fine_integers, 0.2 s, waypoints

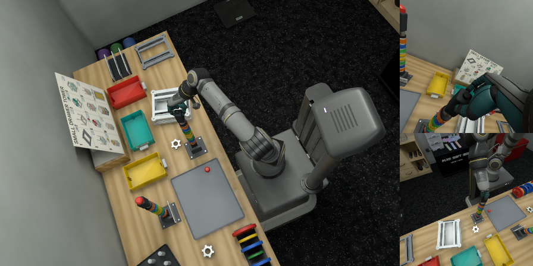R 325 -273 1158, 10 17 -98, 91 -42 2, 13, tips 13 21 104, 14 57 105, 6 37 53. Base. Camera 290 330 2268, -1 -40 -92, -91 38 -16
32546,-27273,115804,-25585,-16342,-2678,1350,1327,2118,10400,1404,5720,10525,573,3735,5295,0,0,0

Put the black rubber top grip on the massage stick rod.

32546,-27247,115696,-26846,-14453,-2793,15,1829,4818,9400,1741,2943,9383,576,3738,5286,22,9,0
